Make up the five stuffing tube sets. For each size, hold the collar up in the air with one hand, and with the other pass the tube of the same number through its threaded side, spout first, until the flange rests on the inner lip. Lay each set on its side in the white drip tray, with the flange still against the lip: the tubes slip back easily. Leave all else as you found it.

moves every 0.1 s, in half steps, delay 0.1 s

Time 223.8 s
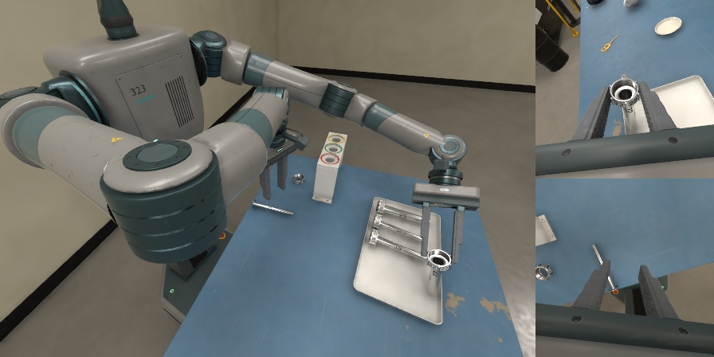C543 R500624370501600500426500432047e473542290 L593633320474556421418530548047e551584434

L461510509511540468500
R498498501 L459510510511540468500e498472468
L460510513510540466500
L461514515510540466500
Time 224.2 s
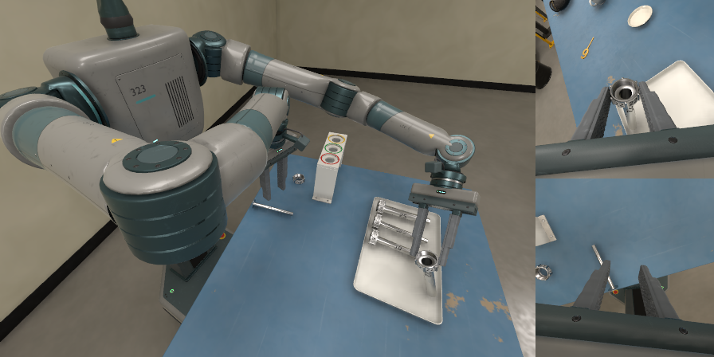C543 R500624369501600500426500432047e473542290 L588634321468564430434538565047e551581430

L462518517510538466500
L464518518510536464500
L464520523510536464500
L465522525509536462500
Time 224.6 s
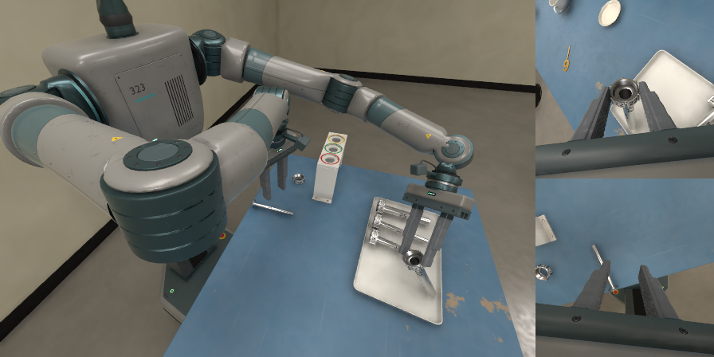C543 R500624370501600500426500432047e473542291 L582638323467575442460544580047e552577430

L465524525507536463500
L467528526506534461500
L468530528506532461500
L470534529506532459500
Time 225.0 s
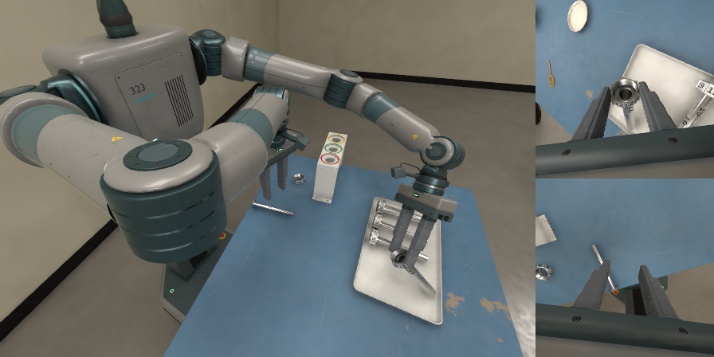C543 R500624370501600500426500432047e473542291 L577642327474584452486546588047e553576434

L471536531503530458500
L473540530500528457500
L474544532498526456500
L476548531497524454500
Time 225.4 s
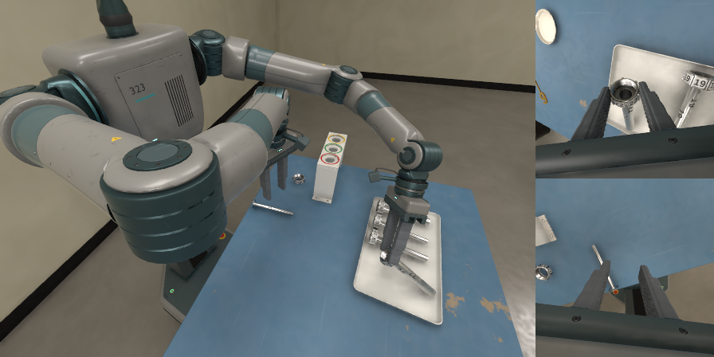C543 R500624370501600500426500432047e473542291 L573648332486589457511544589047e554575441

L479552530494522453500
L480554527490520452500
L482556524488516453500
L482552520484512455500
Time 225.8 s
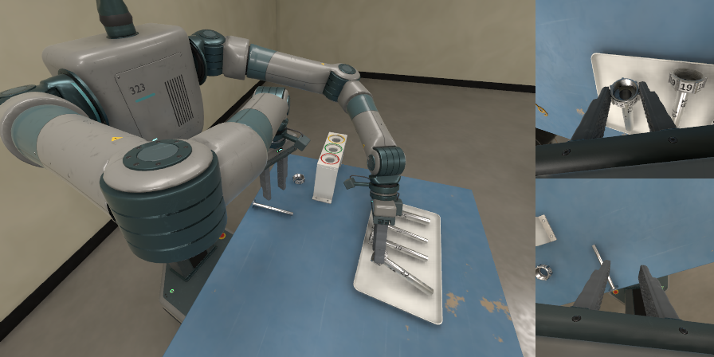C543 R500624370501600500426500432047e473542291 L570657336505589456533541585047e554577449

L484542515481508456500
L487526511482506464500
L490512506485504474500e488538528
L491504504490502485500e493522516
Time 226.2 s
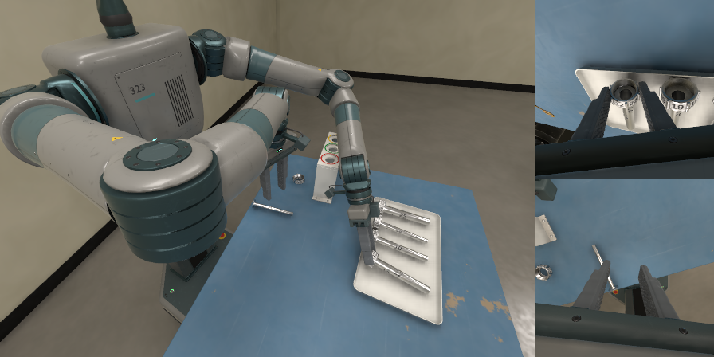C543 R500624370501600500426500432047e473542291 L568664339521583449546538580047e552585457

L493502503494500491510
hold
L497500503
hold
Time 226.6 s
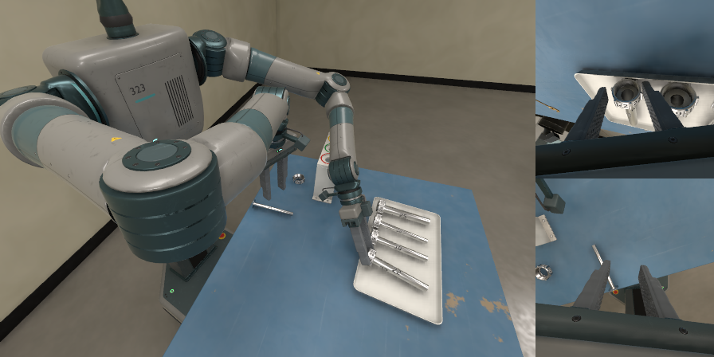C543 R500624370501600500426500432047e473542290 L567665340528578443551538577057e551588459

hold
hold
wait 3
R490506508500496500500 L491482510
R484516515500490500500 L486468520
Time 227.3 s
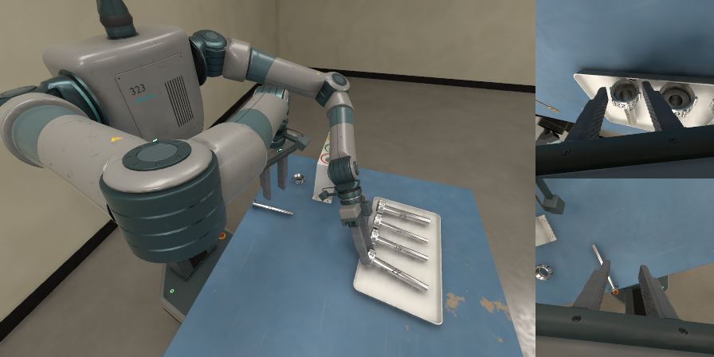C543 R500624370501600500426500432047e473542291 L568665340528578444551538577057e551588460

R477524524500486500500 L481454529497498508500
R476528527500486500500 L479448530491496516500
R476526527500486500500 L479448528485494527500
R479524523500488500500 L477452524482492537500
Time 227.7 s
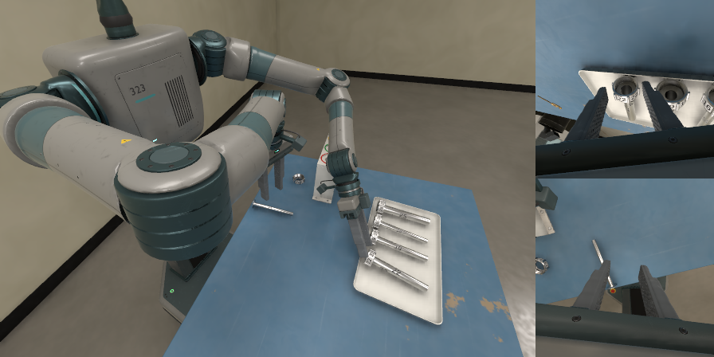C543 R497627373500600500430500428047e475544293 L565660344526578443549541577057e552585465

R481522523502488499500 L472452522481492544500
R480522521502490499500 L470450522481490546500
R480522521500490500500 L463448525482490548500
R480522521500488500500 L458446529484490547507
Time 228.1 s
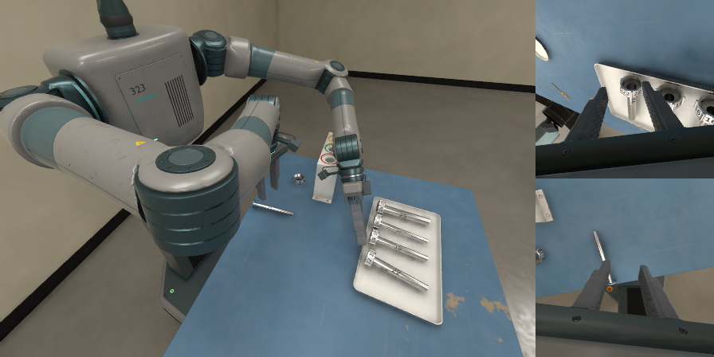C543 R495631376501600500435501424047e476547295 L562653348513576436534557574057e552581474

R480522521500488500500 L449442535487490548500
R480522521500488500500 L443440542489488549500
R480522521500488500500 L435440547492488550500e487474561
R478522521500488500500 L427442554492488550500e483476567
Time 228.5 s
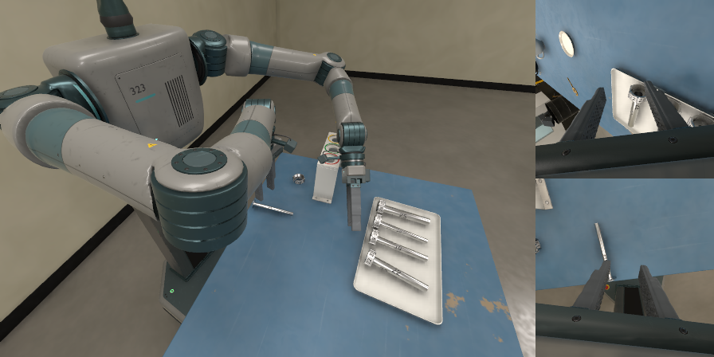C543 R492635380500600500440500420047e478550298 L555644353498572430513569571064e550577483

R479524523500488500500 L422446565494486550500
R479524523500490500500 L418450575496486551500
R481524523500490500500 L413452585498484550500
R479524523500488500500 L413458596500484549500
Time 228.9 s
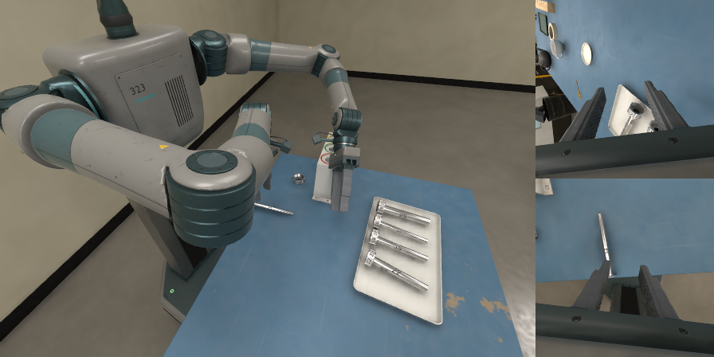C543 R489639383500600500446500416047e480553301 L544635363484566427488572568064e547573495

R479524523500488500500 L415466606504482548500
R478524521500488500500 L418476616504482548500
R480524521500488500500 L424488624506480547500
R480524521502488499500 L433498631506480547500
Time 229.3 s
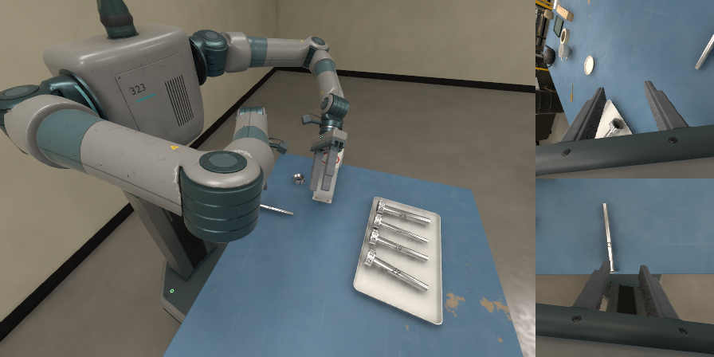C543 R486643387500600500451500413047e482556305 L531630379475561425463565566064e539570512

R481522523502488499500 L445510635507478546500
R480522521500490500500 L456522640509476546500
R482522520500490500500 L470536638510474543500
R482524520500490500500 L483546638512474542500
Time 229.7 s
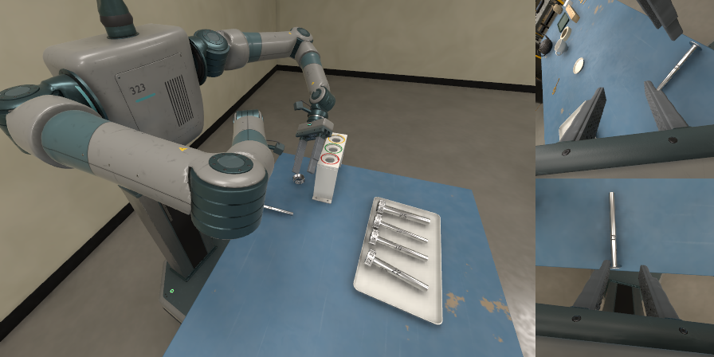C543 R484647390500600500457500410047e483560308 L522631400469557423440551562064e525564530

R482524520500488500500 L498556632512472541500
R482522520500488500500 L508562626512470541500
R482522520500488500500 L517570614513468538500
R482522520500490500500 L524572600514466535500
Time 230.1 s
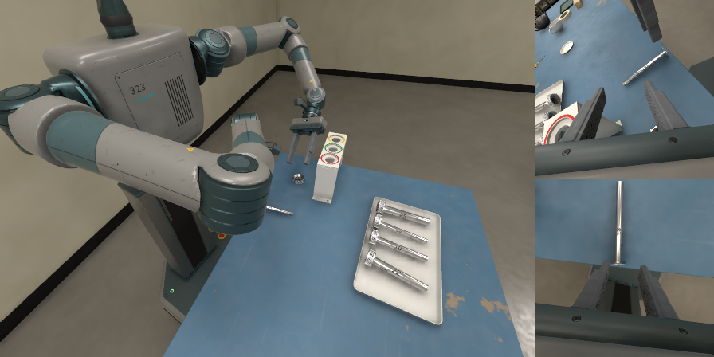C543 R481651394500600500462500407047e484563311 L521639421469554422421531553064e513557540

R482522520500490500500 L525572580514466535500
R481520518500490500500 L523566560513466534500
R485518517 L516554537513468527500
R487514511500494500500 L509540518511474522500
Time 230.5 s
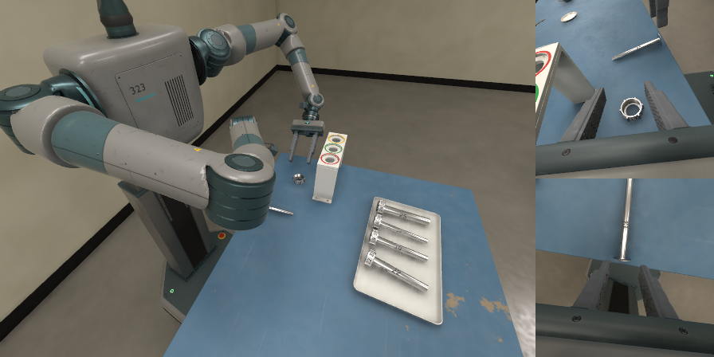C543 R479654397500600500468500405047e486566315 L525650435472553420408511539064e511556542

R490508508 L503524507507482512500
hold
R494500502502498499500
hold
